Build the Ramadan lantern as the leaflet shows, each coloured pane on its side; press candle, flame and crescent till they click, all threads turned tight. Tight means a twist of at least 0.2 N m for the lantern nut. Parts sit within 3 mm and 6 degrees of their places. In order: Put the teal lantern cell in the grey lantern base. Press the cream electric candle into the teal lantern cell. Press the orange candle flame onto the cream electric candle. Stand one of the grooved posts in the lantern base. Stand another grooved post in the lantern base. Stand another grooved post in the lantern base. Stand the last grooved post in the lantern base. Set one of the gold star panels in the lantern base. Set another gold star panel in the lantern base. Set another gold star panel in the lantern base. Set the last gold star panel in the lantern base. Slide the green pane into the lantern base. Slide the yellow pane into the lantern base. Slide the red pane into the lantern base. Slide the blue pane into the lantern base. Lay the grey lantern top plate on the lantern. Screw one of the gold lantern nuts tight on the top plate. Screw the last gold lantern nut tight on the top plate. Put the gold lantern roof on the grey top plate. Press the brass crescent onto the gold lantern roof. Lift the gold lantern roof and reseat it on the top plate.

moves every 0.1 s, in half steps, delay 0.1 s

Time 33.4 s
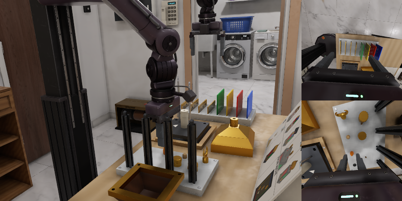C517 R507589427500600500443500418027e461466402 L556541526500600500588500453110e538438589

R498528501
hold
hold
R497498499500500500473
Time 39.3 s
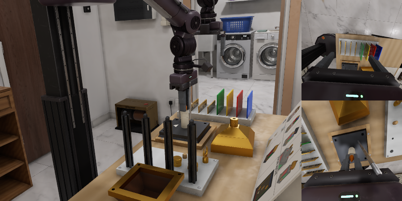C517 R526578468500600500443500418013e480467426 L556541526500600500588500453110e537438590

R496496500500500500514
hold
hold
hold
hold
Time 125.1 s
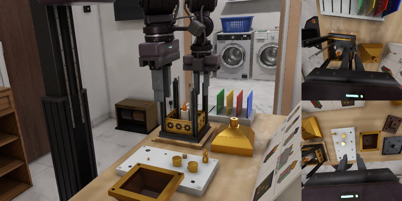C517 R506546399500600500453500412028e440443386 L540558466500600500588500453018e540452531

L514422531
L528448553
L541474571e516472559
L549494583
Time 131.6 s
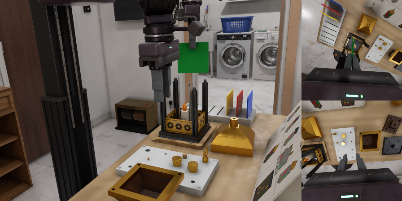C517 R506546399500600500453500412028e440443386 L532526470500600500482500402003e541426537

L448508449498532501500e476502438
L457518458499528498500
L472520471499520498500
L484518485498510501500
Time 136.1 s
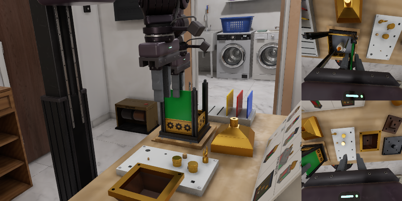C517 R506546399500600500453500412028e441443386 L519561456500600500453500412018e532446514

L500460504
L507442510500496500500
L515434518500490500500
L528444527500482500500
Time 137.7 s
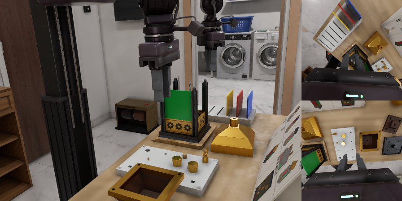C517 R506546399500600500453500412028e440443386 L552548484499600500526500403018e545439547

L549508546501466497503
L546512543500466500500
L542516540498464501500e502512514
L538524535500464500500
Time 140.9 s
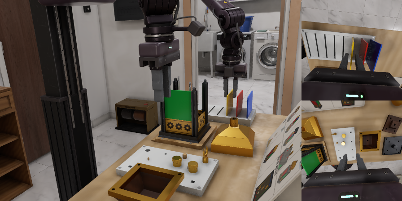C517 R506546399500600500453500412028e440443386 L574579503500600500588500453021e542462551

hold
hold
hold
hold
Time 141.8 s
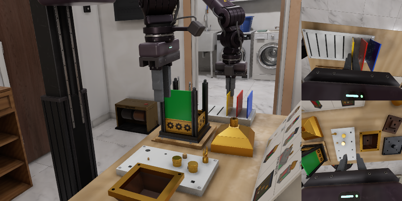C517 R506546399500600500453500412028e440443386 L574577502500600500588500453003e542461551

L497416503e513448523
L496402502500504500500e511444524
L496400502500508500500e507444521
L498404501500516500500
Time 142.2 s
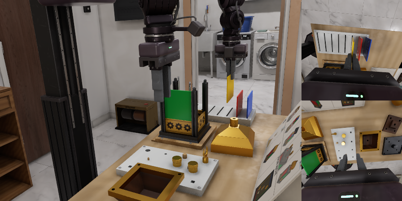C517 R506546399500600500453500412028e440444386 L574558502501600500587499451003e545450558

L496414502501524502500
L496424502501532502500
L496432500500536500500
L488442497500536500500
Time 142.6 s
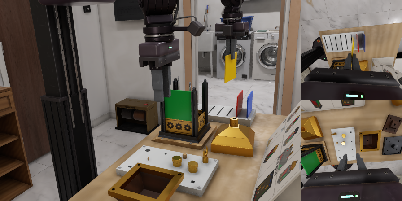C517 R506546399500600500453500412028e440443386 L574540502500600500576500435003e545439563

L481450493500536500500
L475460489500538500500
L470468487500538500500
L465478485500536500500e499480483
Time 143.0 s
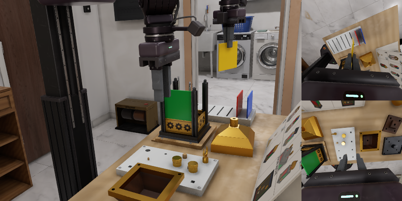C517 R506546399500600500453500412028e440443386 L570530500500600500554500416003e544432564

L460482481500536500500
L458486480500538500500
L454490477500538500500
L452494478500536500500
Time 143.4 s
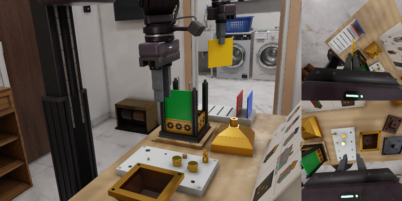C517 R506546399500600500453500412028e440443386 L562527496500600500528500404003e544428563

L450496477500536500500
L450496477500536500500
L450498477498536501500
L449498475499536503500
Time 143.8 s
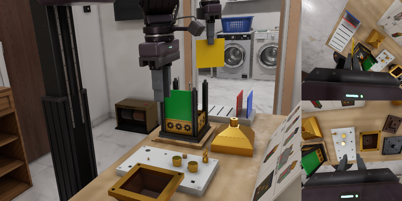C517 R506546399500600500453500412028e440443386 L551526490501600500500500400003e544427558

L449498475501538502500
L450498477500538500500e496490462
L450500477499536498500
L453508479500532500500
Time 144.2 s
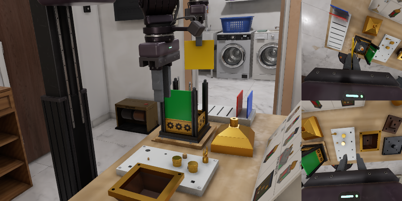C517 R506546399500600500453500412028e440444386 L540526484500600500472500404003e544425552

L459518483500528500500
L473522488498520501500
L484518494498512501500
L494510501
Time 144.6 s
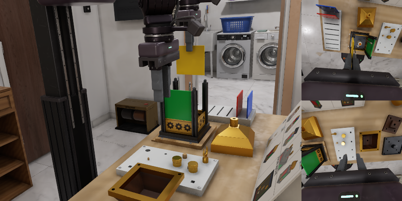C517 R506546399500600500453500412028e440444386 L533530480500600500454500411003e543426546

L497504503500502500500
hold
hold
L499510503
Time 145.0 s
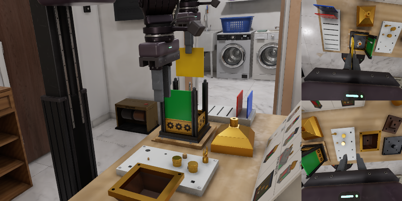C517 R506546399500600500453500412028e440444386 L532531480500600500453500412003e543427545

L499524503
L499530503
L500526504
L499514503
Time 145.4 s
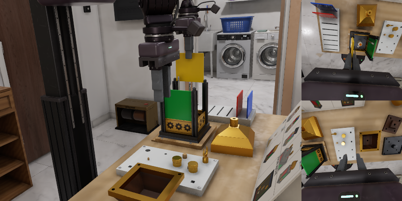C517 R506546399500600500453500412028e440444386 L532536480500600500453500412003e543430544

hold
L497498503
hold
hold
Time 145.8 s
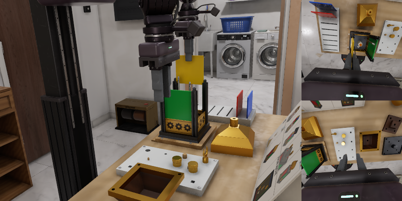C517 R506546399500600500453500412028e440444386 L532538480500600500453500412003e543431543

hold
hold
L502500504
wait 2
L497498503
hold
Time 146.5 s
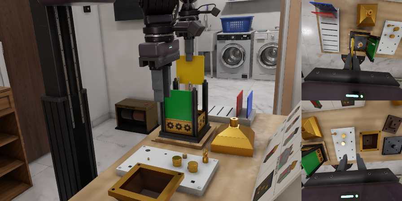C517 R506546399500600500453500412028e440444386 L533538480500600500453500412003e544431544

L499506503
L499518503
L499536503
L499554503
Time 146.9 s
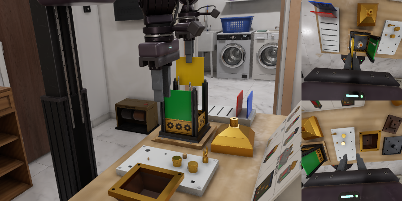C517 R506546399500600500453500412028e440444386 L532540480500600500453500412003e544432543

L497564503e498534477
L499562503
L500556504
L500546504
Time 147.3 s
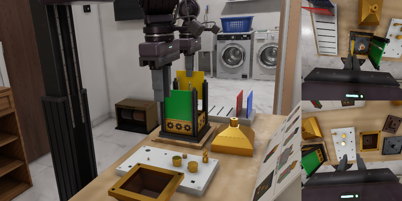C517 R506546399500600500453500412028e441443386 L532555480500600500453500412003e543441539

L499532503
L499520503
L499510503500500500515
L499502503
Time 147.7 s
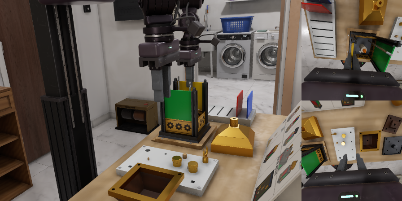C517 R506546399500600500453500412028e441443386 L532561480500600500453500412003e543445538

hold
L499502503500500500500
hold
hold
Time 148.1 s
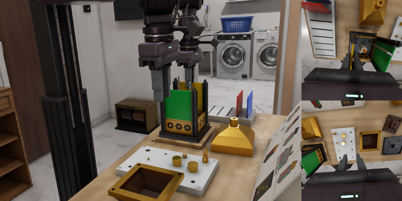C517 R506546399500600500453500412028e441443386 L532562480500600500453500412018e542445537

hold
hold
hold
hold
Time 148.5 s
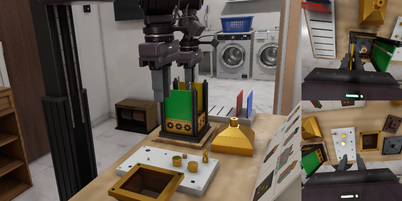C517 R506546399500600500453500412028e441443386 L532562480500600500453500412018e542445537

L499480503
L502460504
L507442506500496500500
L513436509500488500500
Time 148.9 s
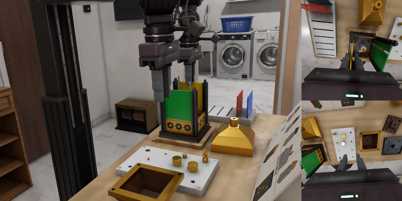C517 R506546399500600500453500412028e441443386 L533557480500600500453500412018e543442539

L524446513500480500500
L534464517500474500500
L544484520500468500500
L549498520500466500500
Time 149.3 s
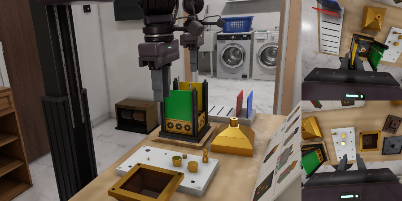C517 R506546399500600500453500412028e441443386 L538546482500600500466500406018e544436545

L549504522500466500500e500504511
L547504521500464500500
L547502521500464500500
L547504521500466500500
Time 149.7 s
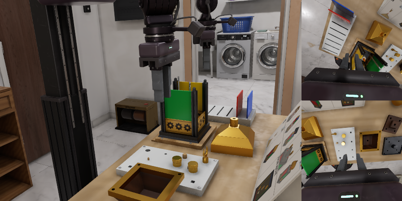C517 R506546399500600500453500412028e441443386 L549547486500600500492500400018e545437549

L547504521500466500500
L547504521499464498500
L547504521499464498500
L547506521500464500500
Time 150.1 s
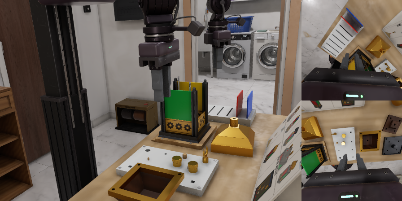C517 R506546399500600500453500412028e440443386 L560548490500600500519500402018e545439553

L545508517500464500500
L542512516500466500503
L539516518500466500500
L536518517499464498500
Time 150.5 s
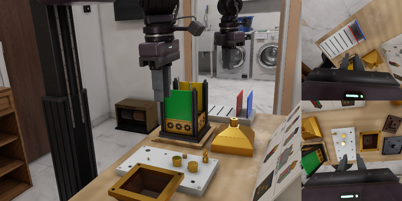C517 R506546399500600500453500412028e440443386 L571550494499600500548500412018e545444554

L533524516499464498500
L531530515500466500500
L525536513500466500500
L520542511499464498500
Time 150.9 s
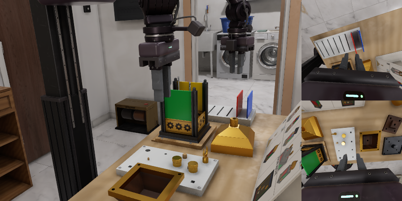C517 R506546399500600500453500412028e440443386 L578556497500600500568500426021e545448552

L514548507499466498500
L509550505500470500500
L504540505500476500500
L501528502499484498500
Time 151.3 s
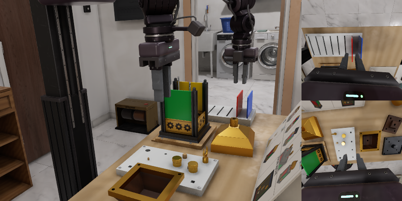C517 R506546399500600500453500412028e440443386 L582566498500600500584500446021e543456548

L499514503
L497504503500498500500
hold
hold
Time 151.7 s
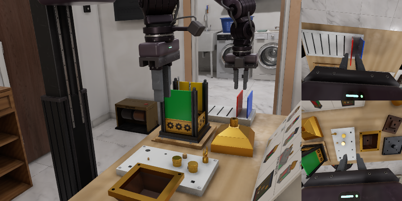C517 R506546399500600500453500412028e440443386 L583570498500600500588500453021e542460547

hold
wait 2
L495498502
hold
hold
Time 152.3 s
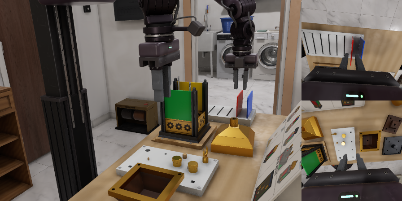C517 R506546399500600500453500412028e440443386 L582570498500600500588500453021e542459547

hold
L499514503
L497532503
L495540502
L496536500500498500500
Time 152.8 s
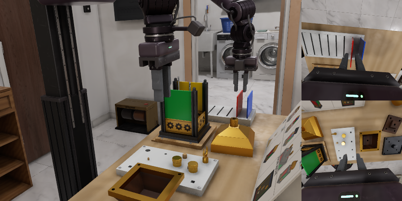C517 R506546399500600500453500412028e440443386 L582575499500600500588500453021e540463544

L496520502
hold
L497498503
L497498503500500500479
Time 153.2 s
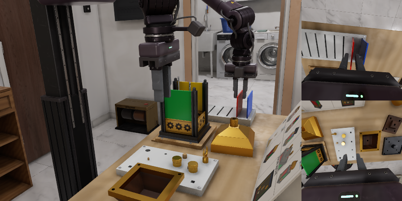C517 R506546399500600500453500412028e440443386 L582579498500600500588500453021e539466542

hold
hold
hold
hold
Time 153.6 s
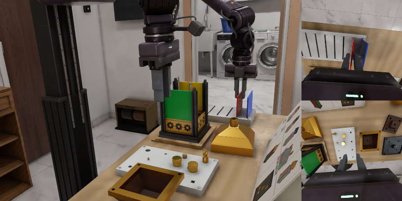C517 R506546399500600500453500412028e440443386 L582579498500600500588500453005e539466541

hold
hold
hold
L497482503
L497462503e511472510
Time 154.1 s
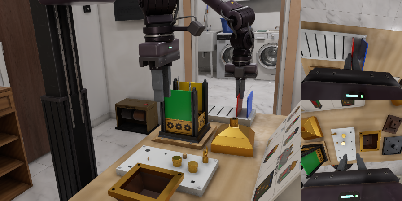C517 R506546399500600500453500412028e440443386 L582579498500600500588500453003e539466541

L497438503
L497416503
L497400503
L495396502
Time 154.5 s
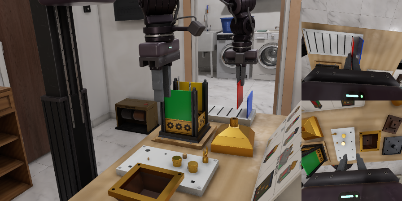C517 R506546399500600500453500412028e440443386 L582561498500600500588500453003e544453551

L496394502500500500500
L494394501e507444516
L480400496e502448514
L463410491e500446511
